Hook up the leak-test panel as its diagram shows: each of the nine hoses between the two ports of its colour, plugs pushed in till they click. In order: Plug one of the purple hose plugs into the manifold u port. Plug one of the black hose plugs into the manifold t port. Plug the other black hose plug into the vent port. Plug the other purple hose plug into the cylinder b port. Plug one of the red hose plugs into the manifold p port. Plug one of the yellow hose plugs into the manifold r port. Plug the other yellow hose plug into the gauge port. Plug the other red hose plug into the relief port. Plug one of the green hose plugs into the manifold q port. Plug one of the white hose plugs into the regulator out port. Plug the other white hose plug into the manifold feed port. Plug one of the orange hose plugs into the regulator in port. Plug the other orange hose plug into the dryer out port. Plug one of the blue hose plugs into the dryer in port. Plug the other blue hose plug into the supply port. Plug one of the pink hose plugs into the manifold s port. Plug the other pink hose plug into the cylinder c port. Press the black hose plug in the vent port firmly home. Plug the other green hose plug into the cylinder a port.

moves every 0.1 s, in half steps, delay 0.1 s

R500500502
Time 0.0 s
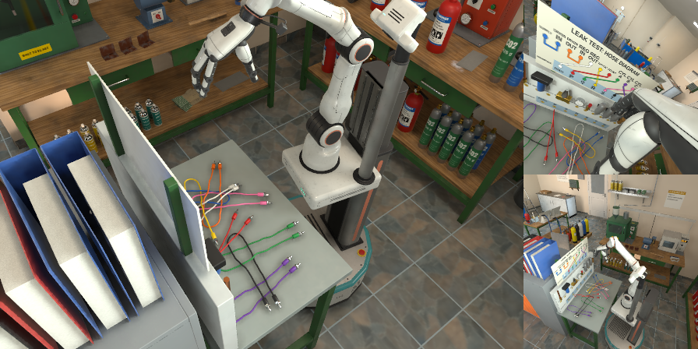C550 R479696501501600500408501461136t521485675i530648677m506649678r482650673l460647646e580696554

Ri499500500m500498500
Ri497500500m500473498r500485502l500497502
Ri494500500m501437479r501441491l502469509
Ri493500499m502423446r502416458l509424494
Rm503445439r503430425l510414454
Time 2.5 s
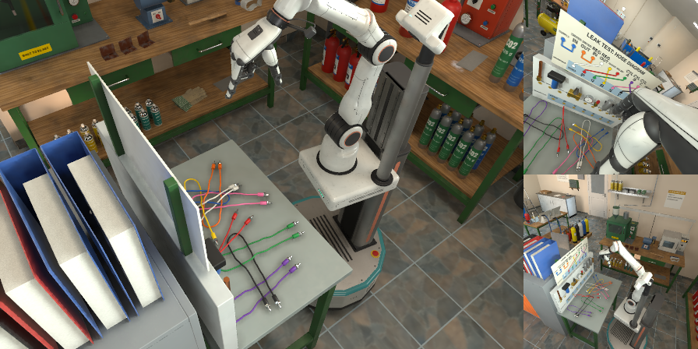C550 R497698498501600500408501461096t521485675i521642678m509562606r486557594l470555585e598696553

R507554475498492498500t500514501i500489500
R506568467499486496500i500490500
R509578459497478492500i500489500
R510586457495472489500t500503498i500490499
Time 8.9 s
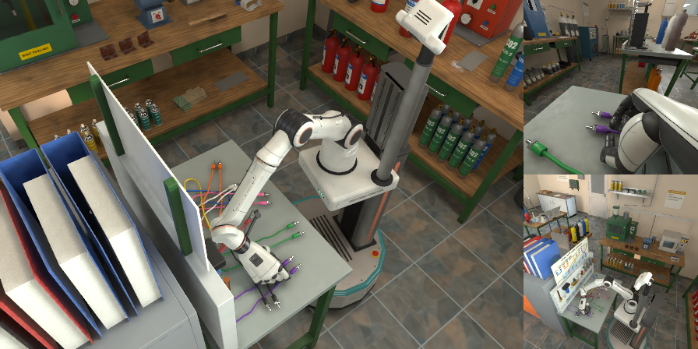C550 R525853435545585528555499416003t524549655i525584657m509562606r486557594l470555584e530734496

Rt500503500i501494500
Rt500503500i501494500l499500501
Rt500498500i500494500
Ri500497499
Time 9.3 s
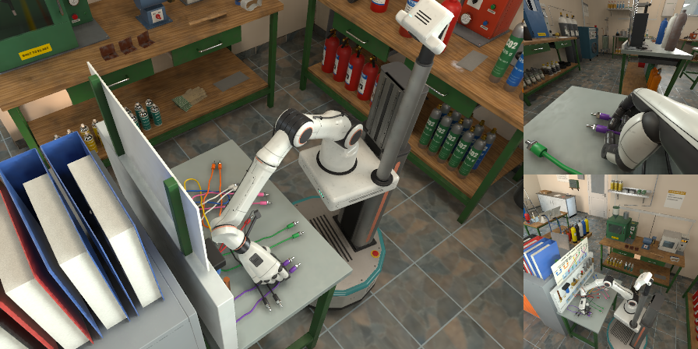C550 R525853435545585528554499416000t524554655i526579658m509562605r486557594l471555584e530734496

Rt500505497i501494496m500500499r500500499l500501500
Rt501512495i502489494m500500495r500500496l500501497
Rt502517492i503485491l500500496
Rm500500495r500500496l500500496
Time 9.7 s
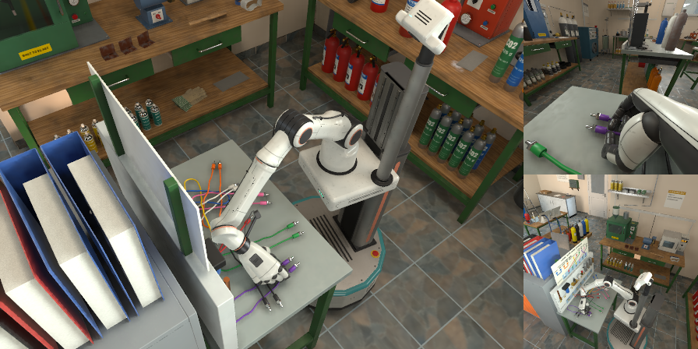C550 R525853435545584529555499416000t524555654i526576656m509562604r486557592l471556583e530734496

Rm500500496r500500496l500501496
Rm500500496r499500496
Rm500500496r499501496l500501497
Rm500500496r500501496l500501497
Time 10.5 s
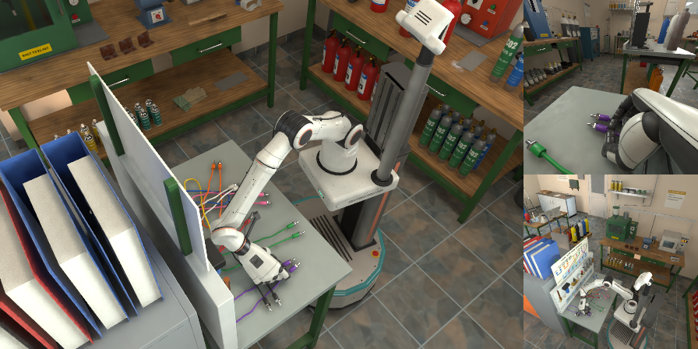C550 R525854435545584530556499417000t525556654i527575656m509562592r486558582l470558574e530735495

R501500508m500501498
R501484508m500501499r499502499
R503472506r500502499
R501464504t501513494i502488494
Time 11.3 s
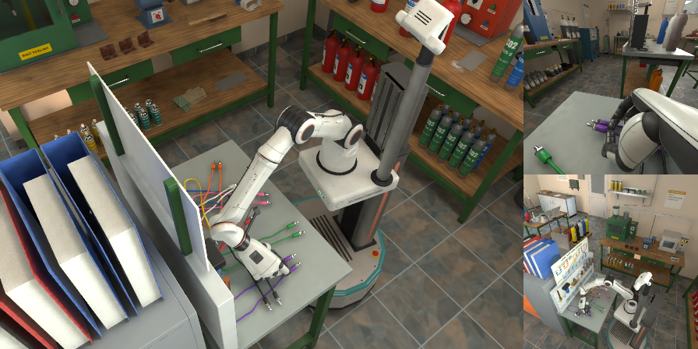C550 R525847435546583531555500417000t525556654i527576657m509564588r486562579l469560572e532732497

Rt501511495i502490495m500500501l501499501
R502498502t501513494i502488494
Rt502514493i503487492
Rt501516492i502485491
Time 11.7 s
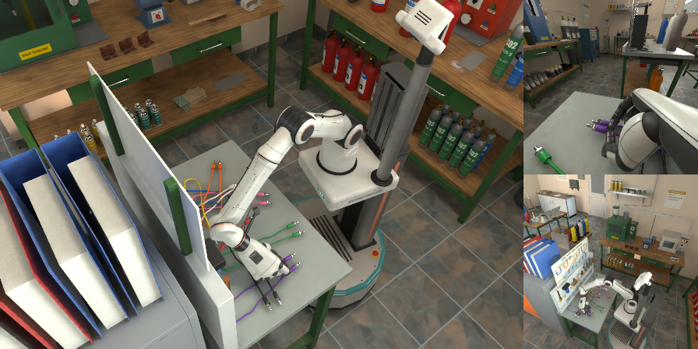C550 R525847435547583531555500417000t525556655i527575657m509564589r485562579l469559572e532732497

hold
hold
hold
hold
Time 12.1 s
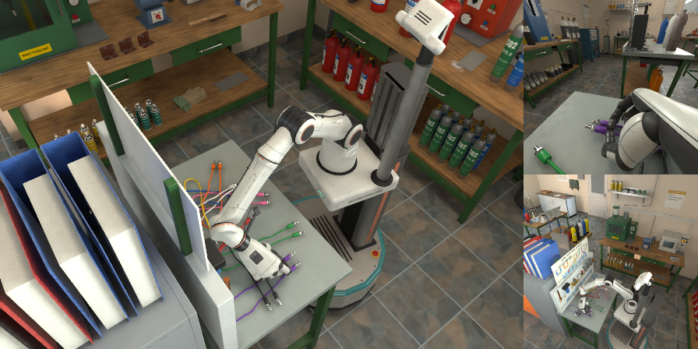C550 R525847435547583531555500417000t525556656i528575657m509564589r485562579l469559572e532732497

hold
hold
hold
hold
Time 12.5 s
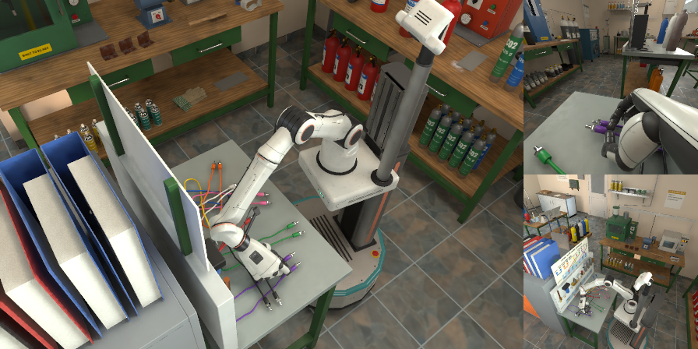C550 R525847435547583531555500417000t525556656i528575657m509564589r485562579l469559572e532732497

hold
R502474502
R499450506500502502500
R488434517497510506500
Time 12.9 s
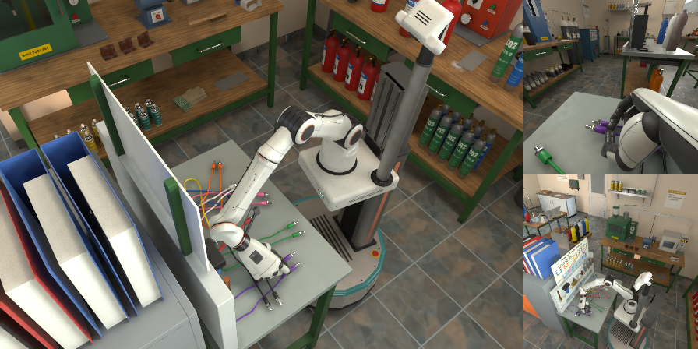C550 R525845435547583531555500417000t525556656i528575657m509564589r485562579l469559572e532731497

R478436531499520508500
R469450540503528506500
R464472544505532505500
R466486542507532505500
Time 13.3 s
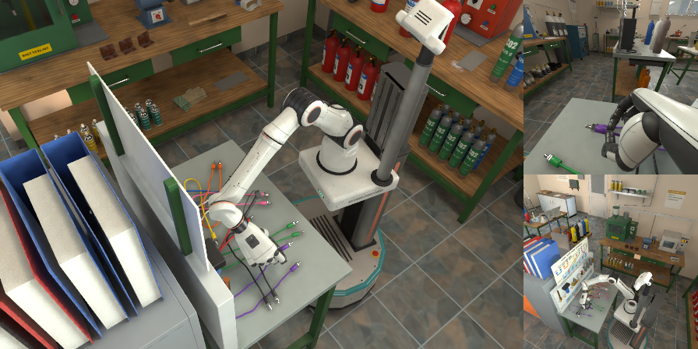C550 R521833440546585525543503410000t525556656i528575657m509564589r485562579l469559572e537720507

R471486539507532505500
R473486535507532505500
R475486535507532505500
R476488533505532505500
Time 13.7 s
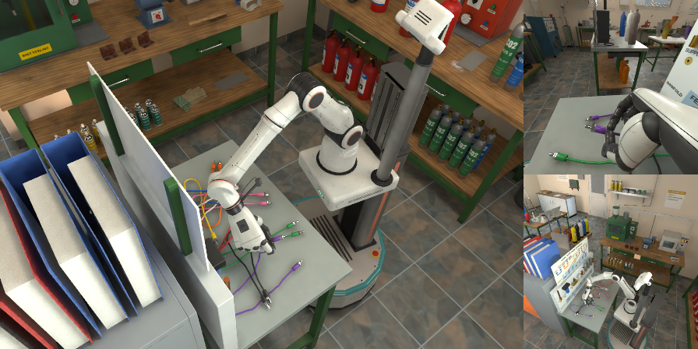C550 R513830448549585517518509402000t525556656i528575657m509564589r485562579l469559572e540713516

R476488533505534507500
R476488533505534507500
R478486531505532505500
R478488531505532505500
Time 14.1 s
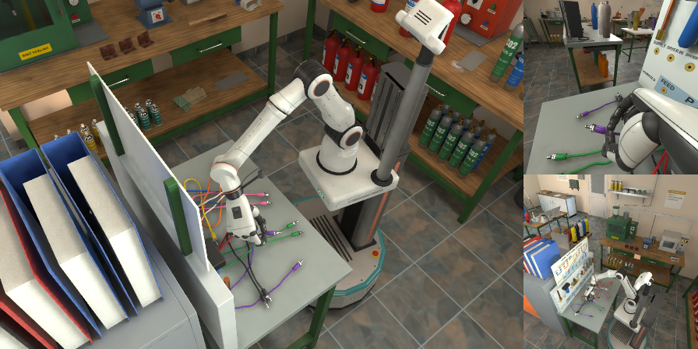C550 R508828455550587507492513401000t525556656i528575657m509564589r485562579l469559572e545707524

R478488531505534505500
R477486533503534504500
R476486533503534506500
R478488531503532504500
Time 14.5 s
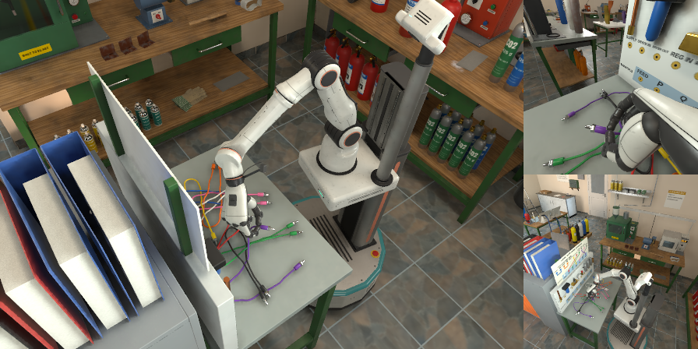C550 R502826461548588498466516407000t525556656i528575657m509564589r485562579l469559572e552703531

R478490531503532504500
R476490531503534504500
R476490531501534504500
R478492531501534504500
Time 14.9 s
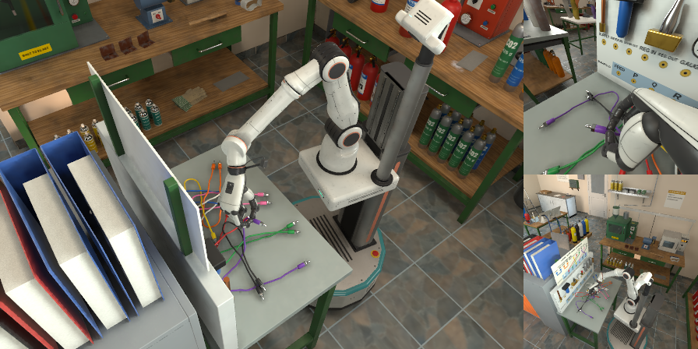C550 R496823467544589487443517420000t525556656i528575657m509564589r485562579l469559572e559699536

R476492531501534504500
R474492531501534504500
R474494531501534504500
R474496531501534504500
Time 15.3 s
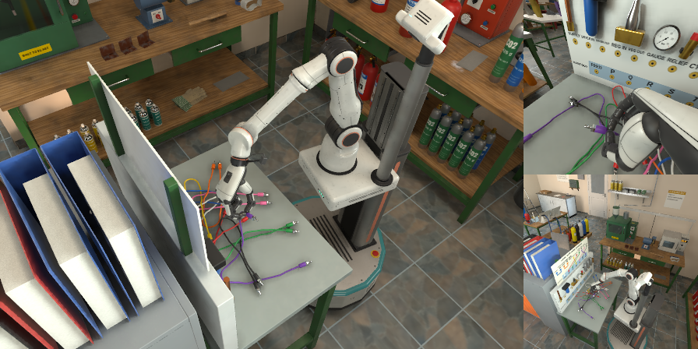C550 R490822473537590476423516438000t525556656i528575657m509564589r485562579l469559572e565697540

R472498531500534502500
R470498528500534502500
R472500529500534502500
R472500529499534504500
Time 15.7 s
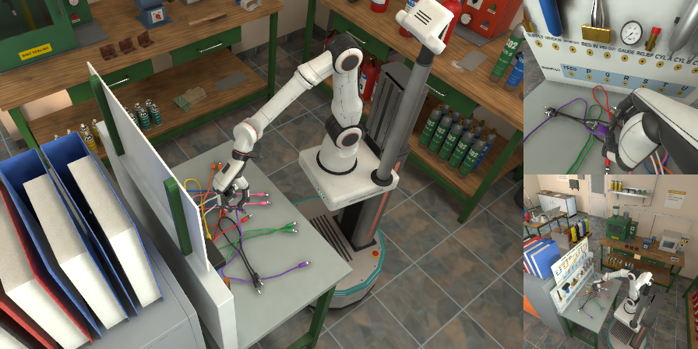C550 R483822479529590467409515461000t525556656i528575657m509564589r485562579l469559572e570696542

R468502530499534504500
R466504530499534504500
R464506532501532504500
R459508535509526511500
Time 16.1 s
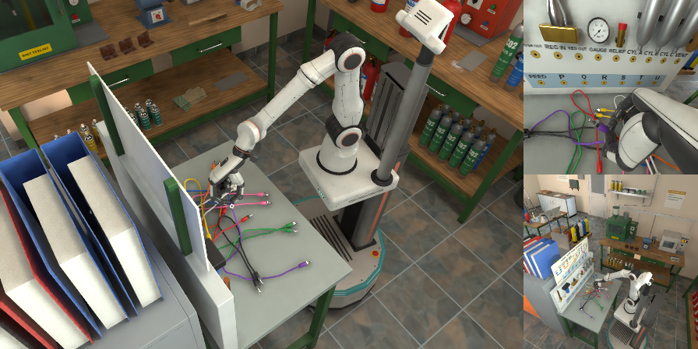C550 R475822484518590459402513485000t525556656i528575657m509564589r485562579l469559572e572696542

R451510538518520518500
R453512534521510521500
R456510531523502521500
R460510529525500521500
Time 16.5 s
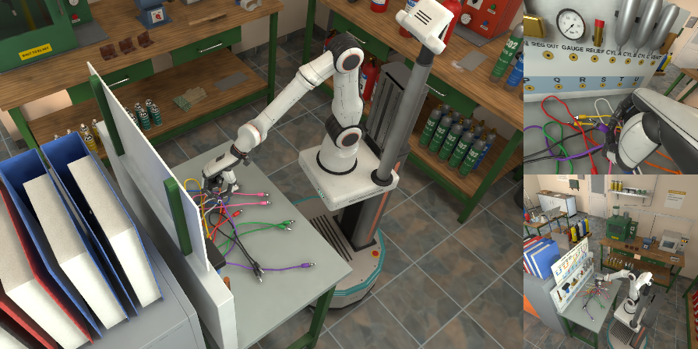C550 R464825492502594467400503501000t524556656i528575657m509564589r485562579l469559572e570696542

R458510531525502521500
R453512536520510517500
R448512540512520514500t502514492i502487492
R455510534499526510500t501513493i501488493
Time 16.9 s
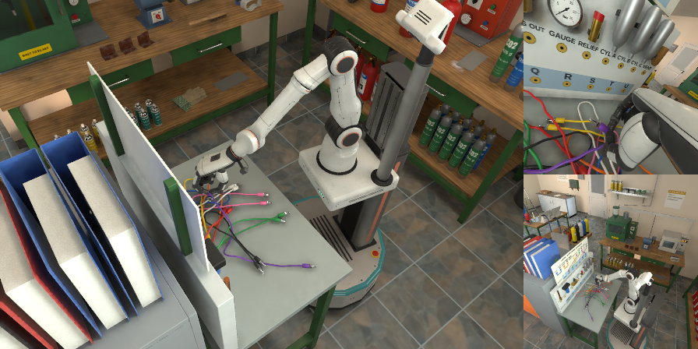C550 R453828500488598483401488503000t524556656i528575657m509564589r485562579l469559572e564697539

R466508528489530507500t501514492i500487492
R471506524485532504500t500516491i498486491
R473506521484530502500t502517491i501485491
R473508523484530502500
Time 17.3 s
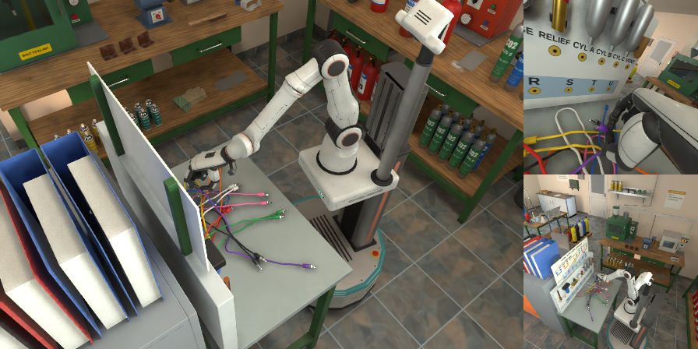C550 R444830506480596481404485525000t526555656i531575657m509564589r485562579l469559572e558699538

R473506523483530504500
R475506521483530504500
R475506523483530504500
R473506523485530506500
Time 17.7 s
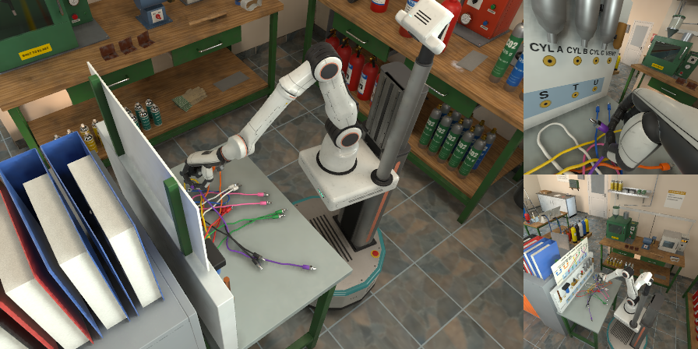C550 R438831511473592473413489549000t524556656i527575657m509564589r485562579l469559572e553701537

R471506522485530506500
R471508524485530506500
R466508526485530506500
R462510529485530506500
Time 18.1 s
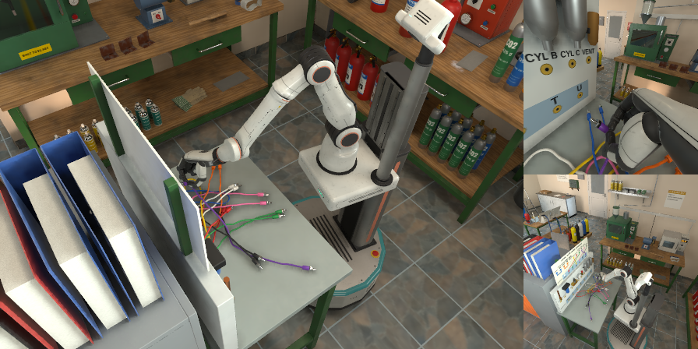C550 R430833515463587469427494568000t524556656i527575657m509564589r485562579l469559572e547704535

R454510530485528508500
R444512527487524508500
R437512518491520507500
R441510500
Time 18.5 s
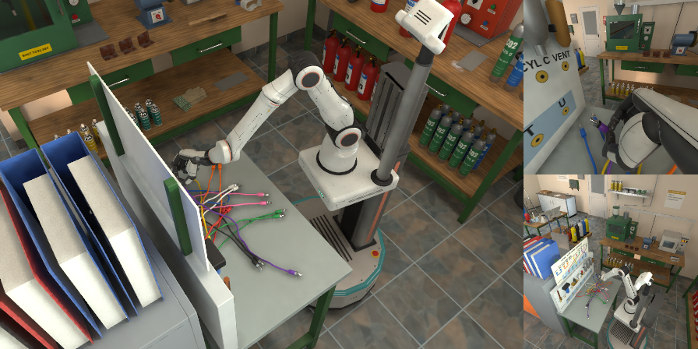C550 R419835521452582467443500582000t524556656i527575657m509564589r485562579l469559572e538709534

R450508483
R459504474502500502500
R465502473
R467502476
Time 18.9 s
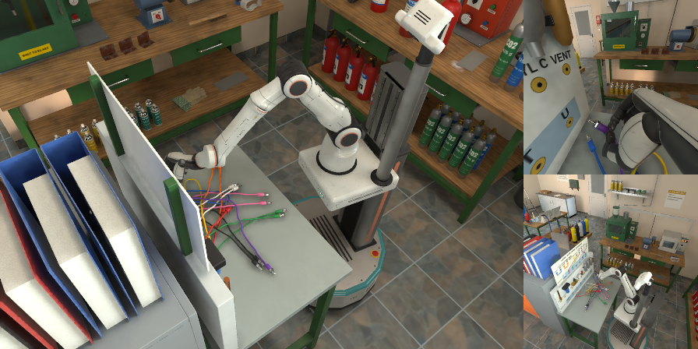C550 R407838519450580468447500585000t524556656i527575657m509564589r485562579l469559572e530715532

R473502478
R486500486t502512493i502489494m500500499
Rt502511494i501490495
Rt501509495i500492496
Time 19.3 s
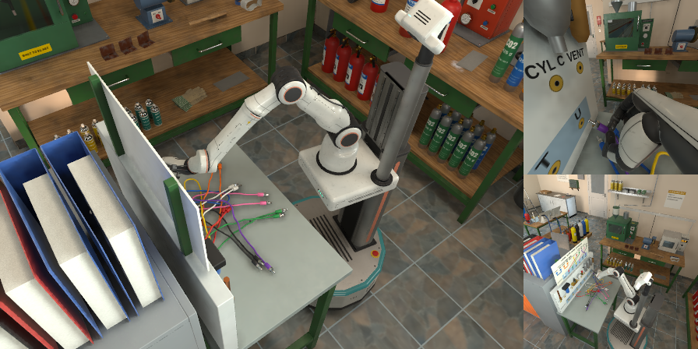C550 R401839514449580469447500585000t524556656i527575657m509564589r485562579l469559572e526719529

R502498502
hold
Rm500500501
hold
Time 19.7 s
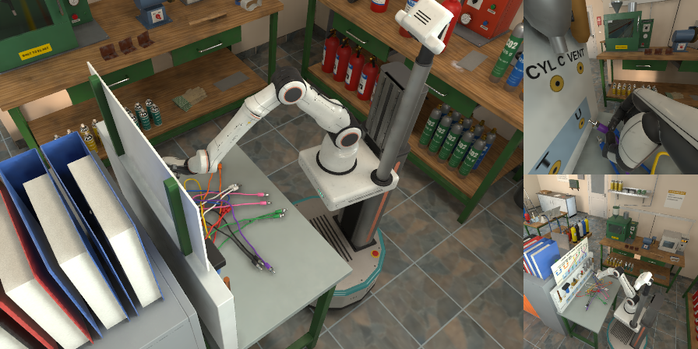C550 R401839514449580469447500585000t523555656i526575657m509564588r485562579l469559572e526719529

hold
hold
hold
hold
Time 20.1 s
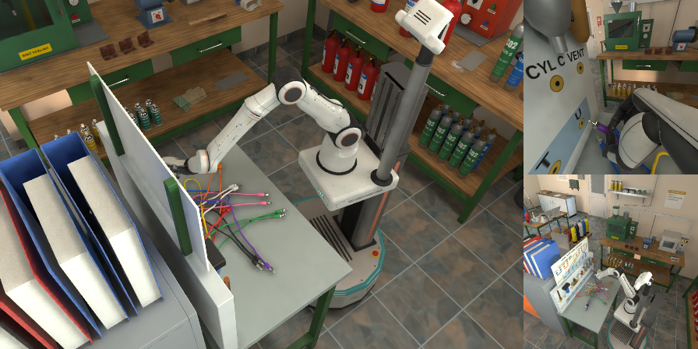C550 R401839514449580469447500585000t523555656i526575657m509564589r485562579l469559572e526719529

hold
hold
hold
hold
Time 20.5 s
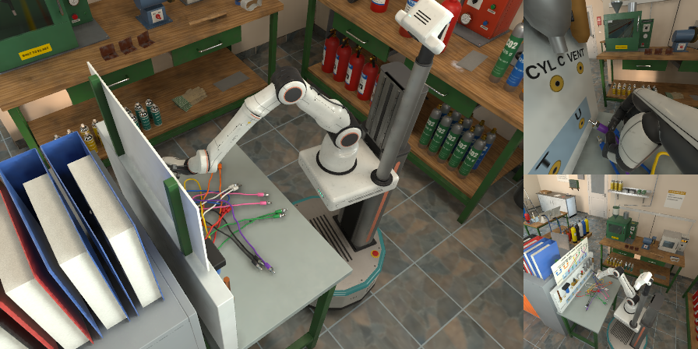C550 R401839514449580469447500585000t523555656i526575657m509564589r485562579l469559572e526719529

hold
R498502500502506500500
R494508497508510499500
R495512493514514500500
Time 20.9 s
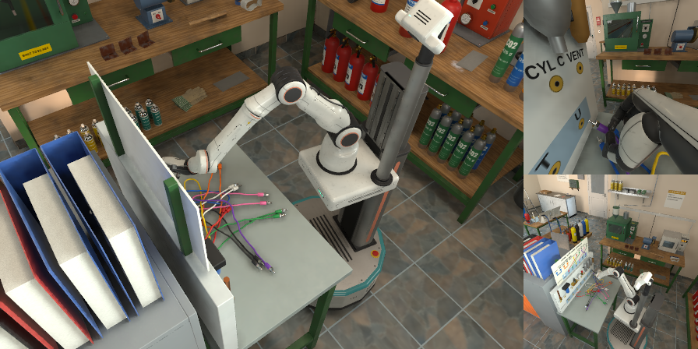C550 R400839515449580470449499586000t523555656i526575657m509564589r485562579l469559572e526719529

R495512493516520498500
R495512493518522498500
R493512491518520498500t502511494i502490495
R495512493514516498500t502513493i502489494
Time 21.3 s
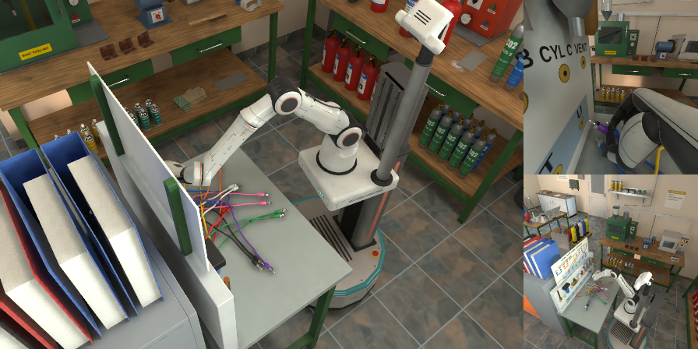C550 R399842514447584487460489591000t523555656i526575657m509564589r485562579l469559572e522725522

R495510495510512499500t503514492i503487493
R498504498506506501500t503516491i503486492
R500500500t502515492i502487493
Rt500510494i498492495m500500499
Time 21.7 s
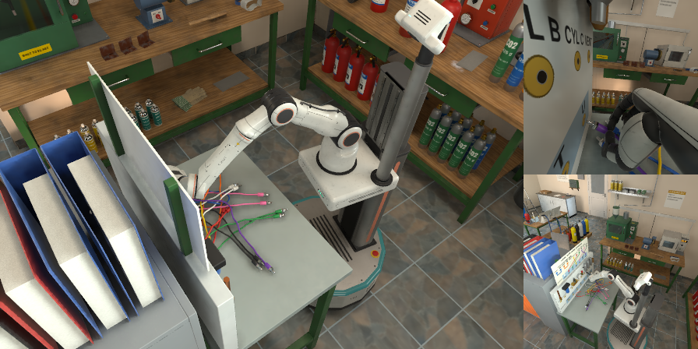C550 R398845513447585498468482593000t525555656i530575657m509564589r485562579l469559572e518731517

Rt500509495i499493496
hold
hold
Rm500500501
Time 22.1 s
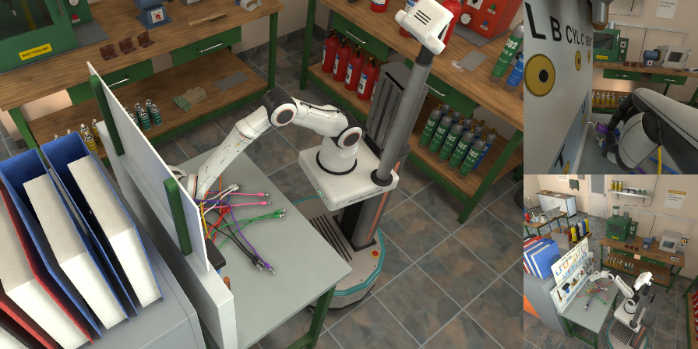C550 R398845513447585498469482593000t524555656i527575657m509564588r485562579l469559572e518732517

hold
hold
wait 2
R502490498
R501484496
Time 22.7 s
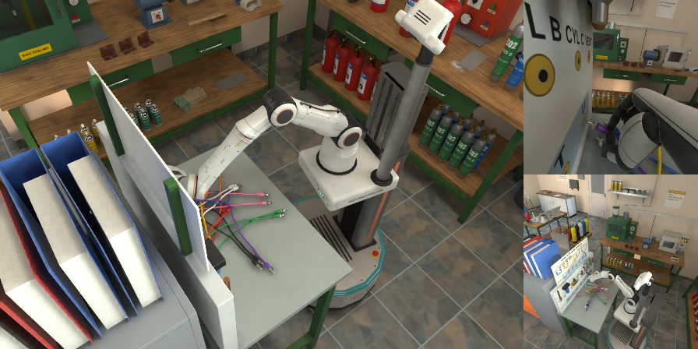C550 R398845513447585498468482593000t524555656i528575657m509564589r485562579l469559572e518732517

R499486496
R497488496t501510494i500492495
R495488495t502512494i501490495
R495488495t502513493i502489494
